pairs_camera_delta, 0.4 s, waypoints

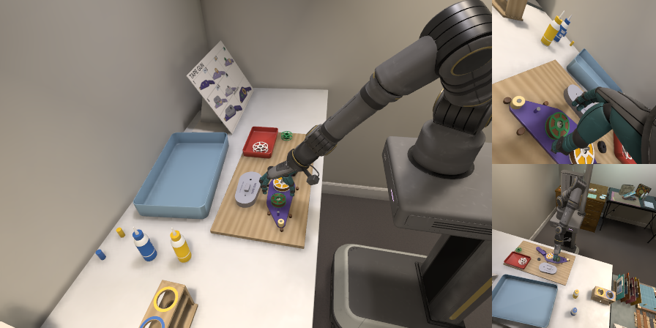R 96 82 799, 10 75 65, -96 -9 25, 67, tips 13 0 105, 18 79 105, 3 80 105. Base. Camera 662, -9 -75 -65

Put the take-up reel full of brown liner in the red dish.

position x=-1 y=+6 z=+4 rotation rx=-0.1 ry=-0.1 rz=+0.1 grip=-8 thumb thumb_x=+0 thumb_y=+4 thumb_z=+0 index index_x=+0 index_y=-4 index_z=+0 middle middle_x=+0 middle_y=-5 middle_z=+0 | base forward=+0 left=+0 turn_left=+0.0
